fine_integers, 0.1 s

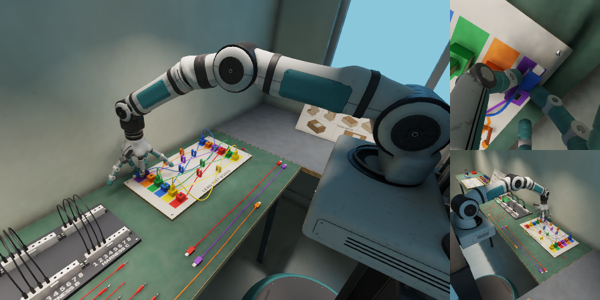R 770 89 809, 0 0 -100, 90 -43 0, 43, tips 0 -19 147, 110 -36 130, 8 10 146, -34 47 147, -112 -36 129. Base. Camera 162 532 1367, 41 -74 -54, -85 -52 7
76977,8940,80922,-26601,-16698,-27,4313,0,-1874,14691,11008,-3562,13031,791,952,14633,-3383,4658,14679,-11167,-3615,12934,0,0,0

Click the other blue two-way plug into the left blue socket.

76940,8904,80091,-26622,-16676,-45,4136,0,-2174,14691,11136,-3580,12915,591,-147,14033,-3401,4671,14692,-11164,-3609,12941,4,1,0
